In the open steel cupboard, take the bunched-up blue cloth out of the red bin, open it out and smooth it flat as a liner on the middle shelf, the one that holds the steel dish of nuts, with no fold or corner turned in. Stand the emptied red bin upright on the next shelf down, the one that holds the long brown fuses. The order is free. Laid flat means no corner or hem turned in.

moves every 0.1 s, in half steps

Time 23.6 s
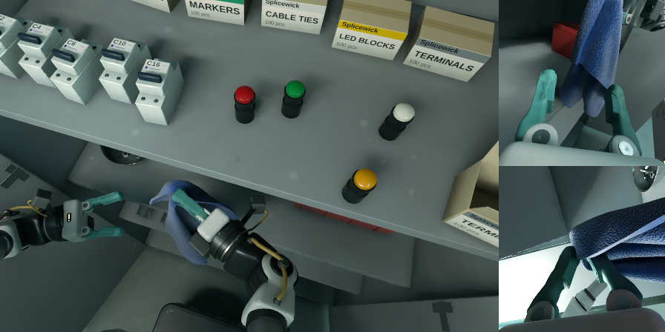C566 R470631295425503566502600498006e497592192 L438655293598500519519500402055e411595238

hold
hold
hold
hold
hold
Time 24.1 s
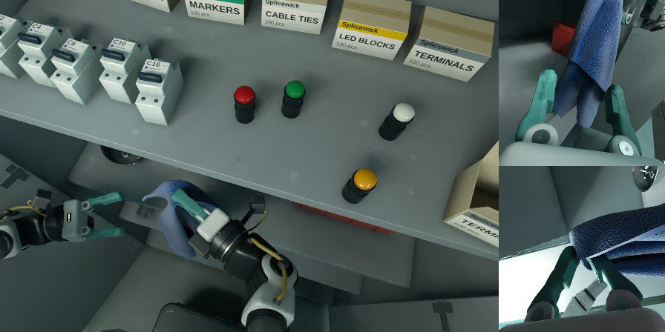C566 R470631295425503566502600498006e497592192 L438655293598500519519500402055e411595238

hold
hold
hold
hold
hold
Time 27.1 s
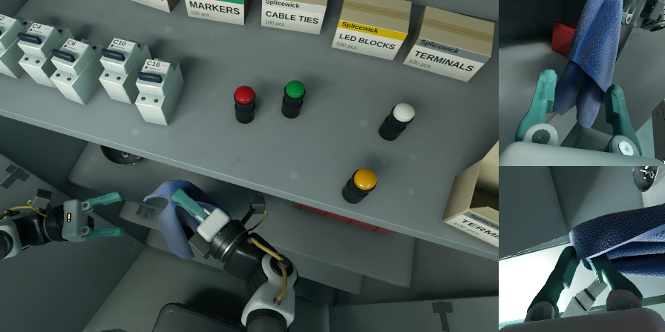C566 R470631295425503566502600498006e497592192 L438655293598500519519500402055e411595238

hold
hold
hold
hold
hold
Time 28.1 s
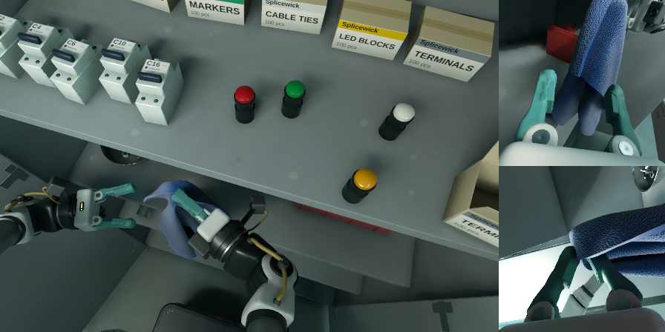C566 R470631295425503566502600498006e497592192 L445653298599500511511500401052e412596241

L560492514
L554496507
L534496503500500500500
L516496499
L502498498
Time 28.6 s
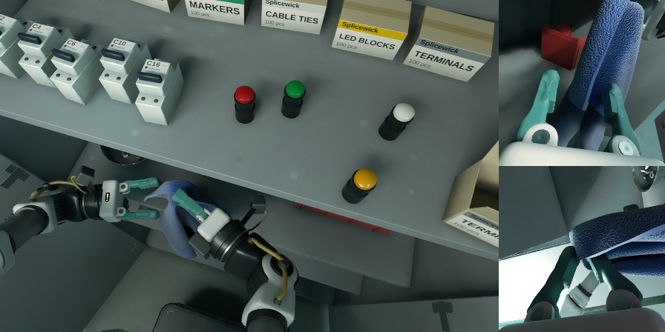C566 R470631295425503566502600498006e497592192 L455652300600500508508500400050e414596241

hold
R500498498
hold
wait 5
L500498498500500500460
L500498498500500500460
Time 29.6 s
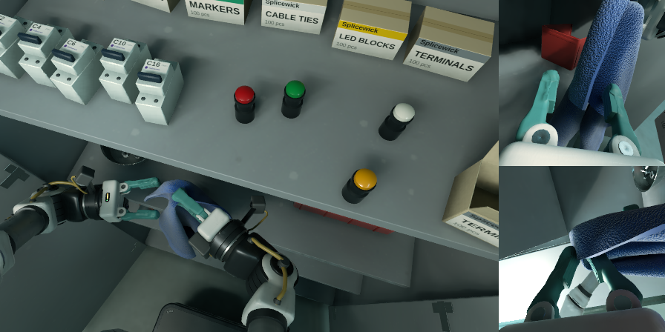C566 R470631295425503566502600498006e497592192 L455652300600500508508500400050e414596241

L500498498500500500460
hold
L500498498500500500466
hold
hold
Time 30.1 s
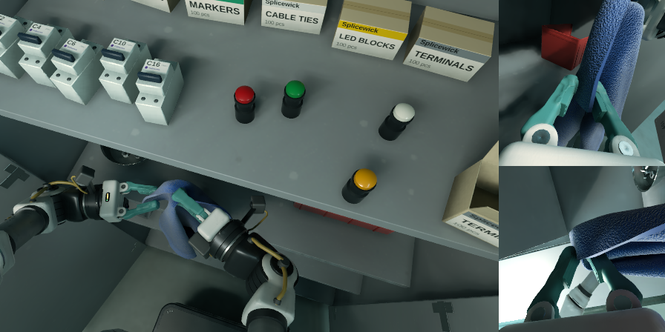C566 R470631295425503566502600498006e497592192 L455652300600500508508500400010e414596241

hold
hold
hold
hold
hold
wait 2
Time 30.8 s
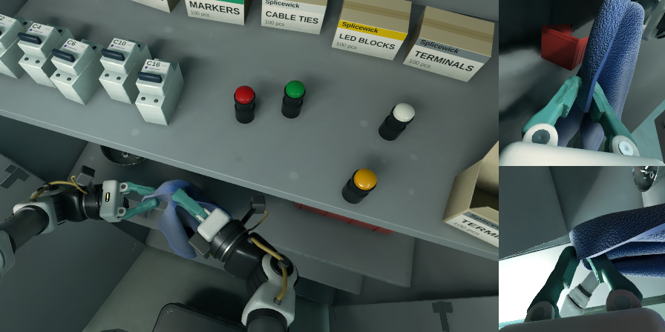C566 R470631295425503566502600498006e497592192 L455652300600500508508500400002e414596241

R496530489498498498500 L494476478502508498500
R492562480495498495500 L488452461502516498500
R489584473493496493500 L484434448500520500500
R489586473494496491500 L484432448500522500500
R489588473494496491500 L484432448500522498500
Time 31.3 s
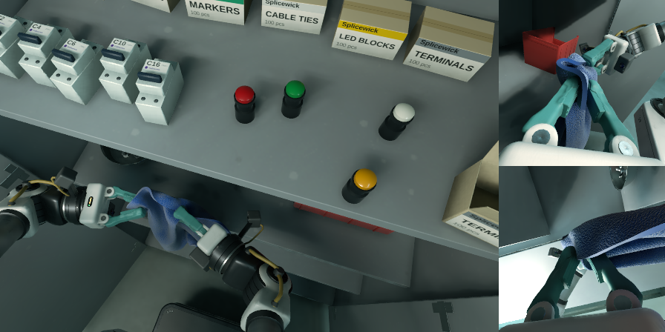C566 R468646290424509564507600494006e499592196 L453641291600501496496500400002e414593233

R489582475494496491540 L484436450500522498500
R491554482495498493540 L489456465500516498500
R496522491496498497540 L495478483
R500504498498500500540
R502500498498500500538
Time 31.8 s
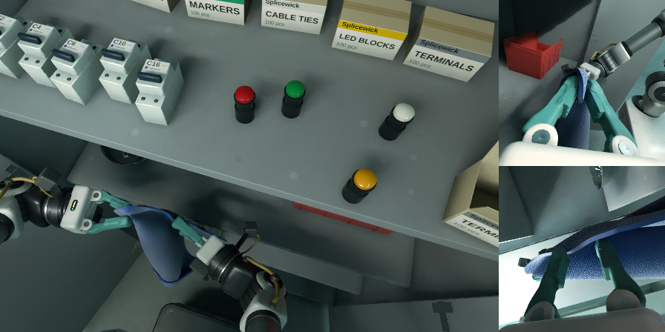C566 R466656288423513563510599491044e502592201 L451634286599500488488501401002e414592227

R500498498
hold
hold
hold
hold
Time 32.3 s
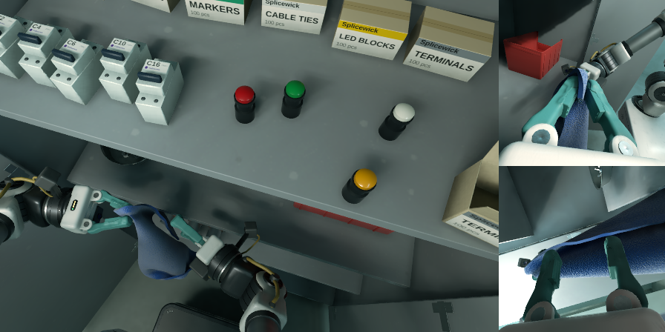C566 R466656288423514563511599491049e502592200 L451634286599499488488501401002e414592227

hold
hold
hold
R502500498
hold
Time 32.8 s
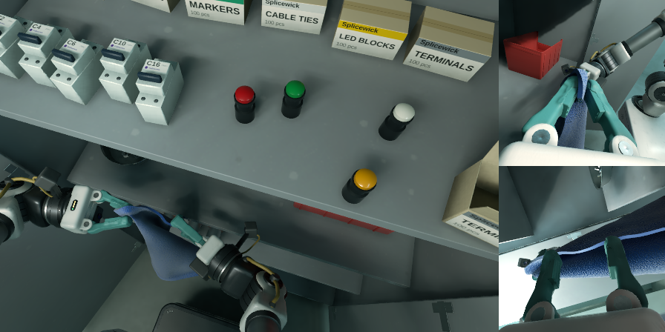C566 R467656288423514563510599491049e502592200 L451634286599499488488501401002e414592227

hold
hold
hold
hold
R525492505496512509500
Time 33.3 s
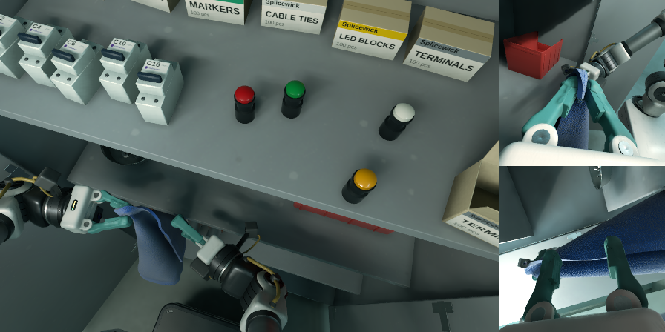C566 R467656288423514563510599491049e502592201 L451634286599499488488501401002e414592227

R550488514488522520500
R570484518484530527500
R572486519484530527500 L499498496500502500500
R570484518486532528500 L493498482500506502500
R568484518488532528500 L488496471500508502500
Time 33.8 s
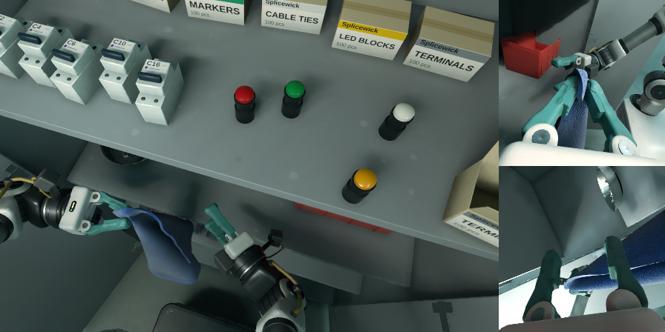C566 R482653292438508578486597479049e502592199 L450634284599500486486500401002e414592227

R568484516492532531500 L489496473
R567486514494530531500 L495498487500504500500
R567486514496530532500
R569486514496532532500
R569486512496532532500
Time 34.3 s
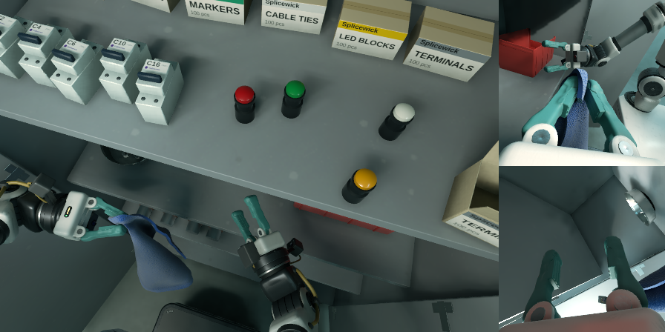C566 R498650296458499591457588482049e503592199 L449634282599500484484500401002e414592225

R567486512496530532500
R569486512497530532500
R569486512497532532500
R569488512496532532500
R567486512496532532500
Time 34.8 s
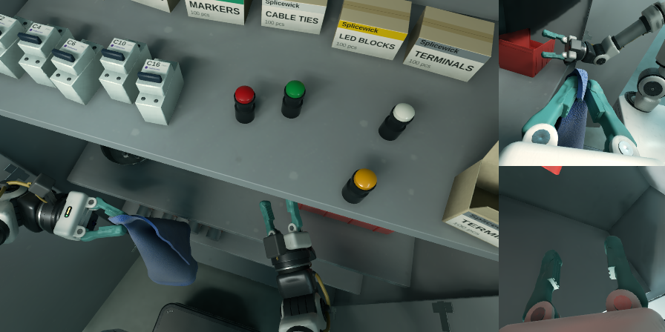C566 R514647300483494598432573492049e503592199 L449634282599500484484500401002e414592225

R567486512496532532500
R567488510497532532500
R567488510497530532500
R567488510496530532500
R561490511496532532500
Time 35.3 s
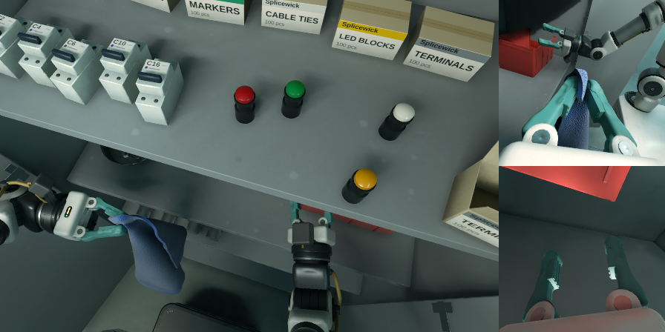C566 R530644303509497600416553509049e503592198 L449634282599500484484500401002e414592225

R553492511494532531491
R534498515492532529500
R515502517490532529500
R494508519488534528500
R483510521488534528500 L498498498
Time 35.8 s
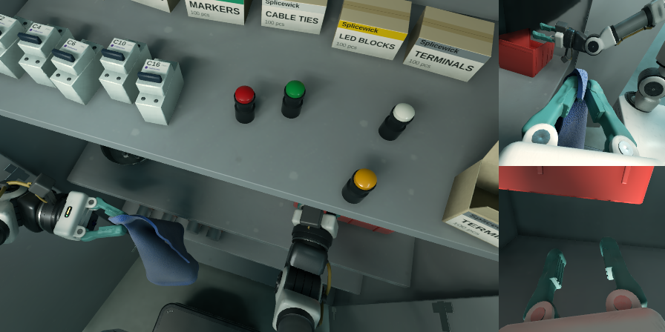C566 R536645307534509593411534530040e502592198 L449634282599500484484500401002e414592225

R478514520486532528500
R478516520486532528500
R478516520485532525500
R480518518483530525500
R482522517477524524500
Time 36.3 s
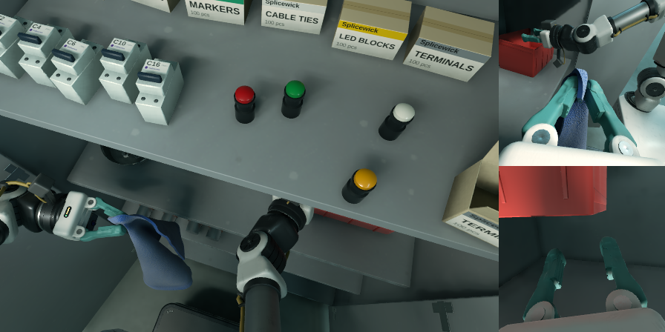C566 R530649312552528580415520548040e503593203 L449634282599500484484500401002e414592225

R484526517471518521500
R487532516466510517500
R489532514464506515500
R493522507473502511500
R496508501
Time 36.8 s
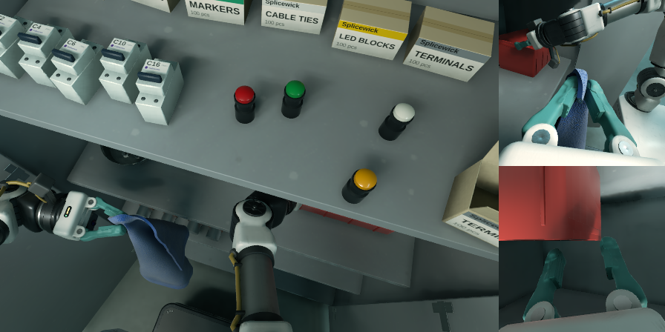C566 R527655316553553567416522549040e506594210 L449634282599500484484500401002e414592225

hold
hold
hold
hold
hold
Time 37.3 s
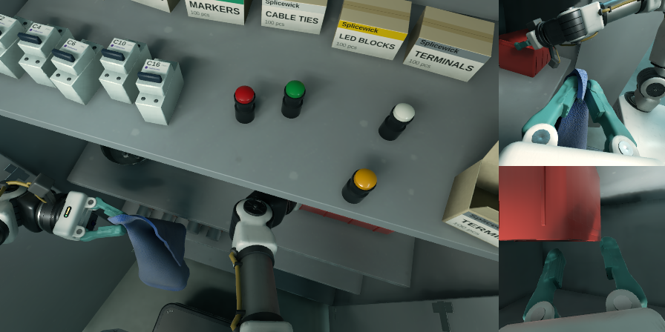C566 R527655316552553567416522549040e506594210 L449634282599500484484500401002e414592225

hold
hold
hold
hold
hold
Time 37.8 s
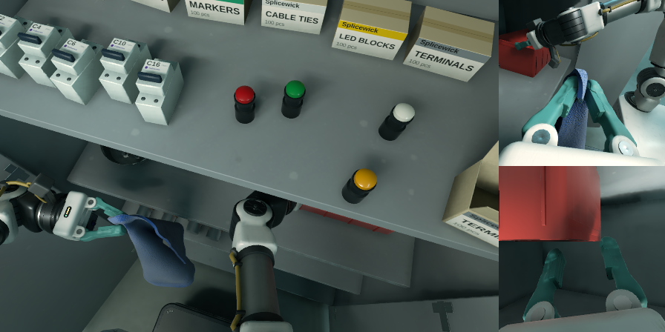C566 R527655316552553567416522549040e506594210 L449634282599500484484500401002e414592225

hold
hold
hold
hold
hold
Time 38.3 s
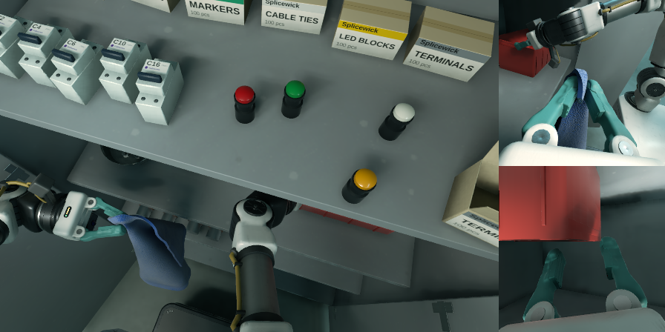C566 R527655316552553567416522549040e506594210 L449634282599500484484500401002e414592225

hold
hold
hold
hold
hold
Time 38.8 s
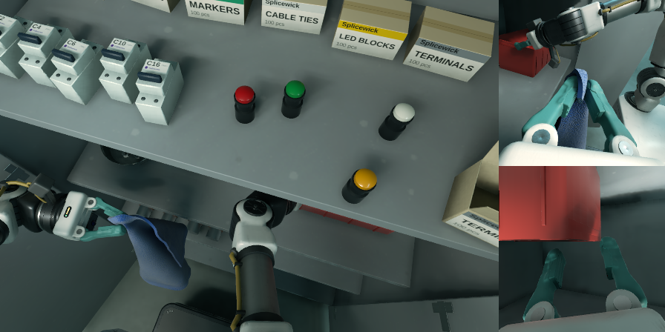C566 R527655316552553567416522549040e506594210 L449634282599500484484500401002e414592225

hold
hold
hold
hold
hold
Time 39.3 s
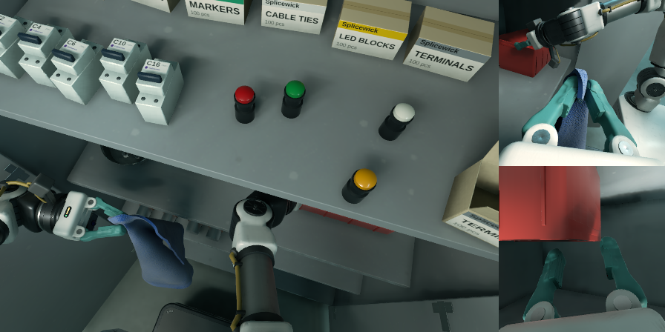C566 R527655316552553567416522549040e506594210 L449634282599500484484500401002e414592225

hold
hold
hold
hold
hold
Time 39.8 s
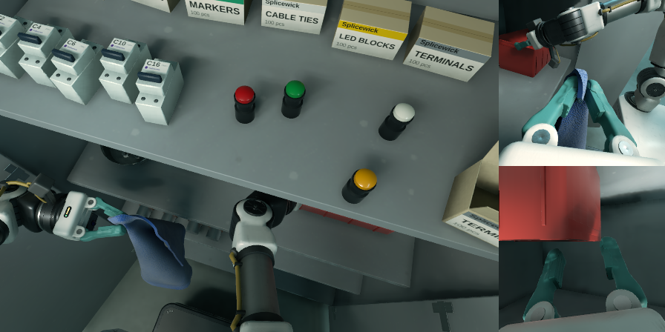C566 R527655316552553567416522549040e506594210 L449634282599500484484500401002e414592225

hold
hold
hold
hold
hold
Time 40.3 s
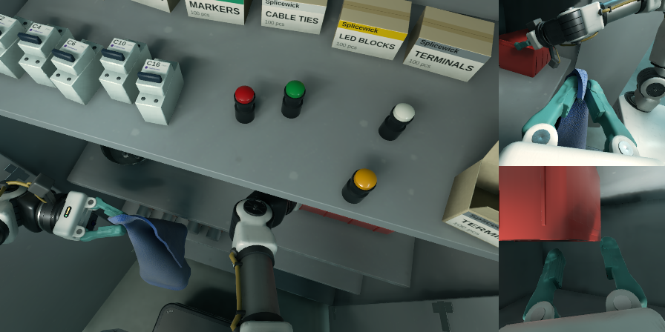C566 R527655316552553567416522549040e506594210 L449634282599500484484500401002e414592225

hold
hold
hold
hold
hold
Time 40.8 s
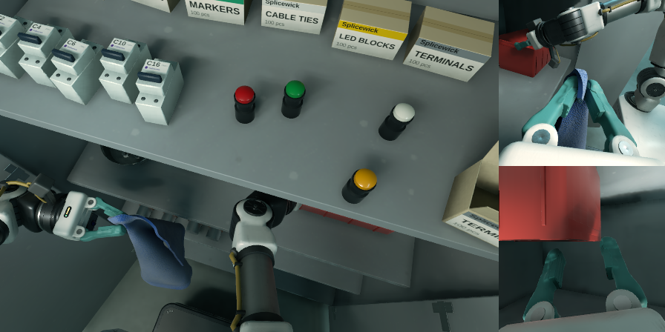C566 R527655316552553567416522549040e506594210 L449634282599500484484500401002e414592225

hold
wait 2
R506516509498500502500
R512534519493500503500
R517548526491500504500
R515544526491500502500
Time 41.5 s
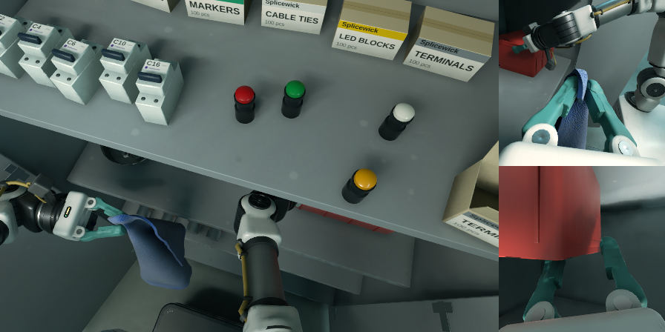C566 R529661319552556565415523548040e508596215 L449634282599500484484500401002e414592225

R509528514
R503510505
hold
R500496498500500500460
hold
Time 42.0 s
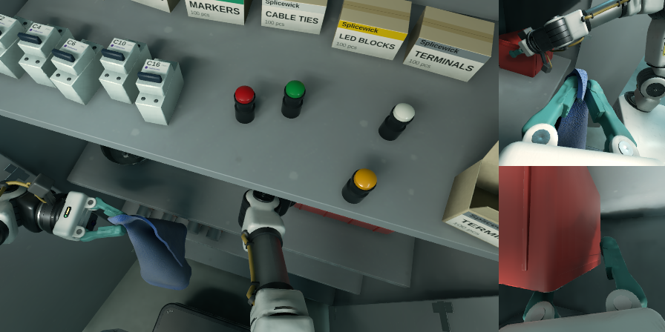C566 R530664321552558563415523548040e510598219 L449634282599500484484500401002e414592225

hold
hold
hold
hold
hold
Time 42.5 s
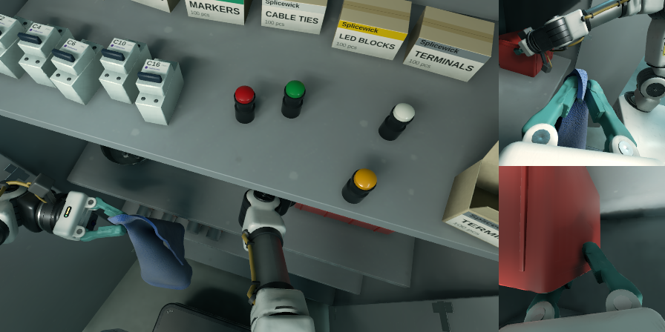C566 R530665321551558563415523548003e510598219 L449634282599500484484500401002e414592225

R500498498500500500500
hold
hold
hold
hold
hold
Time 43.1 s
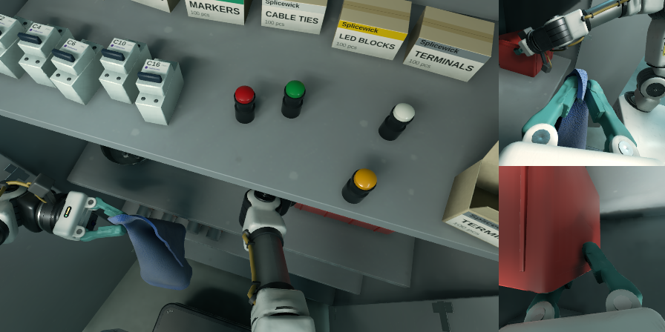C566 R530665321551558563415522548003e510598219 L449634282599500484484500401002e414592225

hold
R489482475
R475470452498500500500
R456462434494500501500
R441464431492500500500
R423472427488500500500
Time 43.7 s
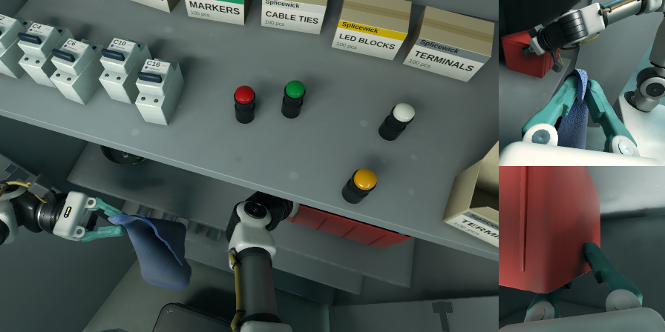C566 R524659311550561562415522547003e505594208 L449634282599500483483500401002e414592225

R411480425485500501500
R404484423483500503500
R402486423483500503500
R402486421483498503500
R407492418483498503500
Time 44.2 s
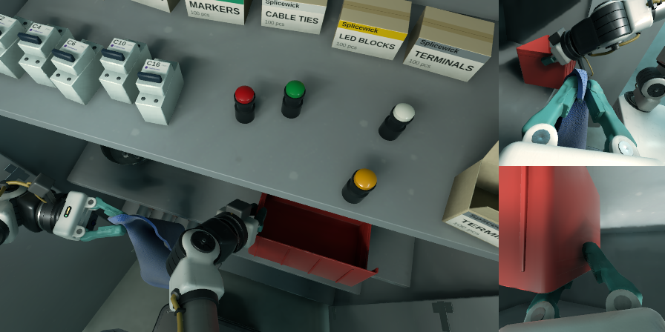C566 R502656294547570554414525544003e497592194 L449634282599500484484500401002e414592225

R416500411483500503500
R428512405484500501500
R444528403485500501500e499504453
R458544408487500502500e514504464
R473566425489500502500e520500492
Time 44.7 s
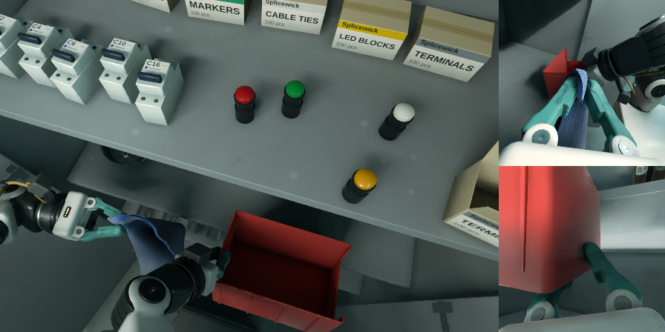C566 R486661273545577546413526541003e495593183 L449634282599500484484500401002e414592225

R483584445
R490602467494498499500
R496614481
R498618491496500497500
R499620494
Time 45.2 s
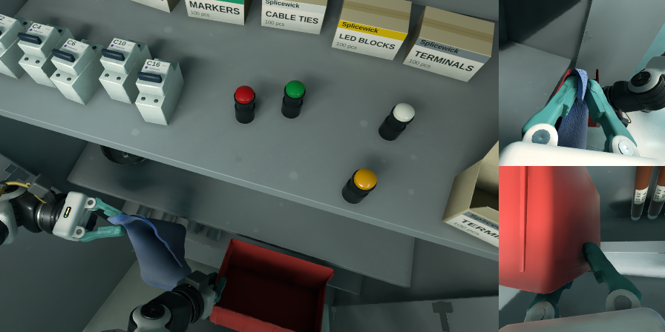C566 R484685265544579544412527540003e496592195 L449634282599500484484500401002e414592225

R499620496
R500620498500500498500
R507618507503500496500
R513614517507500495500
R521610529509500494500
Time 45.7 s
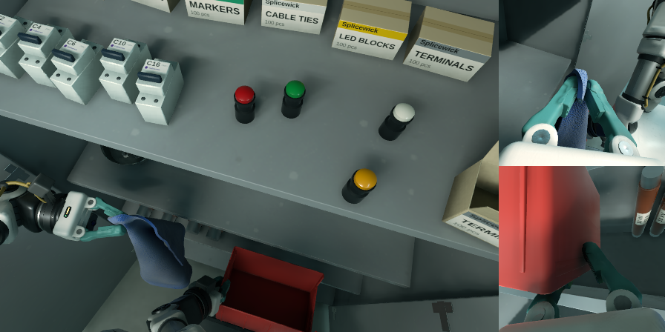C566 R485713267545577545413527541003e493603228 L449634282599500484484500401002e414592225

R527608538514500493500
R533598548516500493500
R535592556518500491500
R541576570518500491500
R545560581516500491500
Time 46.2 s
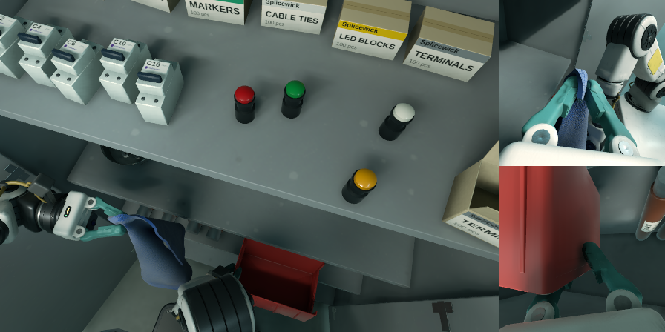C566 R492737279548569555414525544003e489626250 L449634282599500484484500401002e414592225

R548540594516502493500
R550530602514500493500
R550520604513500495500
R547518598511500494500
R538516581509500494500
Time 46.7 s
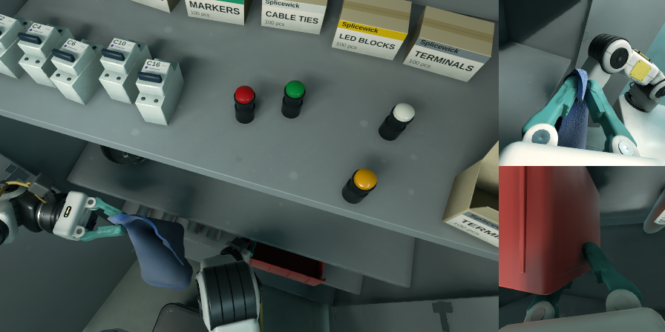C566 R502746301549561562414522547003e492638256 L449634282599500484484500401002e414592225

R532518564
R521520545503500495500
R514522529503500496529
R507514516
hold
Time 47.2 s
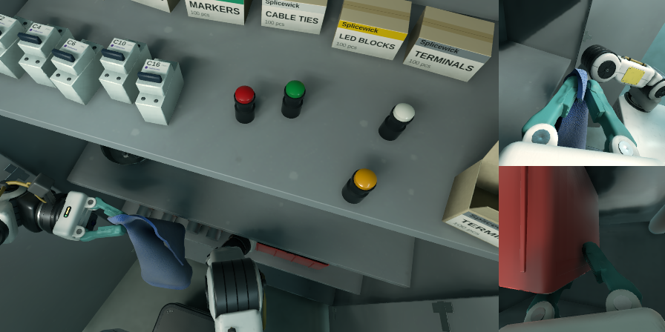C566 R507751312550558564415522547004e493646258 L449634282599500484484500401002e414592225

hold
hold
hold
R502498500
hold
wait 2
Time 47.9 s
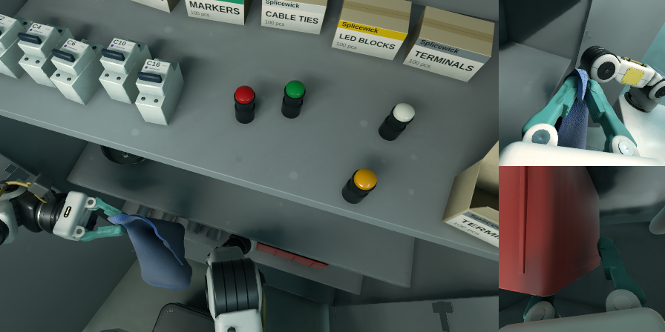C566 R507752312551558564415523547035e493647258 L449634282599500484484500401002e414592225

R488466477502498500500 L500498498515500497500
R479438455504496503505 L500498498529500496500
R473428443509490506500 L501498496540500494500
R480442449514484509500 L501498496540500494500
R485458456520476510500 L502498498540500494500
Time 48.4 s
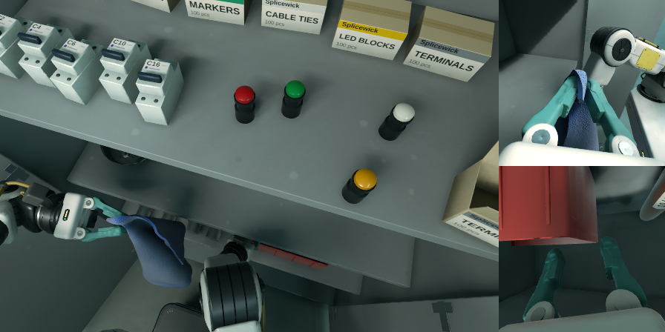C566 R503741304545556569412518543040e493635255 L449634282599500484484522404002e414592225

R486466458524472513500 L502498498540500492500
R486470460526470513500 L500498498542500492500
R484470460526470513500 L501498496542500492500
R484470460526468513500 L500498498540498494500
R486470460525468515500 L500498498540498494500
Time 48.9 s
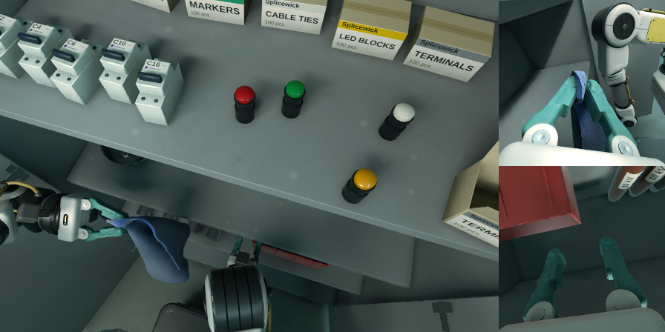C566 R500733295521545587403502523040e495632254 L449634282599500484486553416002e414592225

R485468462524466513500 L500498498540500494500
R486468469522466511500 L500498498542500492500
R483466474521464506500 L500498498542500492500
R484466480520464504500 L500498498542500492500
R483466484520462502500 L501498496540500494500
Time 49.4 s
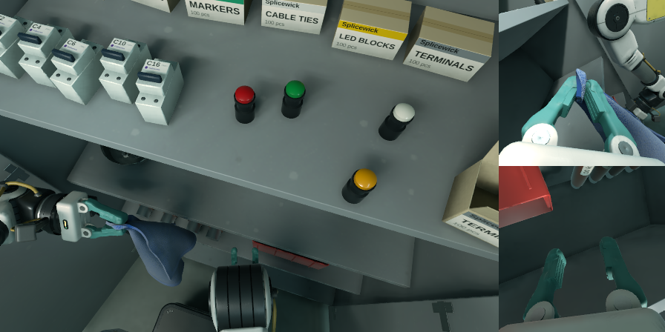C566 R496726288493530595400492495040e497633255 L449634282599500484490578438002e414592225

R484466489518460502500 L501498496540500494500
R484466489518460500500 L500498498540500494500
R484466487516460499500 L500498498542500492500
R484466487516460499500 L500500498542500492500
R485466485516460501500 L500500498540500492500
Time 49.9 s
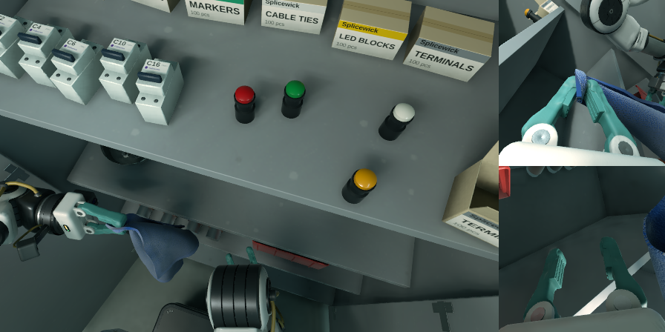C566 R492718285463517591407495463040e496634255 L449634282599500484495594467002e414592225

R485464485516460501500e508498500 L500498498540500494500
R483466482514460501500e519492498 L500498498538500494500
R481464482512460502500e528484493 L500498498527500495500
R478464479509460504500e528480492
R476462477507460504500e527474487 L500498498
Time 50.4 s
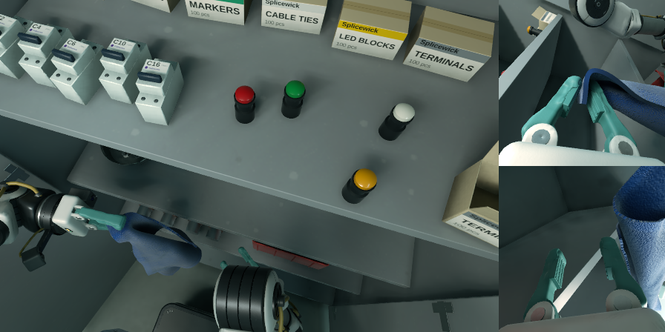C566 R488710281436508576423499436040e500631254 L449634282599500484499600491002e414592225

R477464473505458503500e523472486
R477464473505458503500e526472485
R479464475505460503500e524472484
R485476483504472503500e517484489
hold
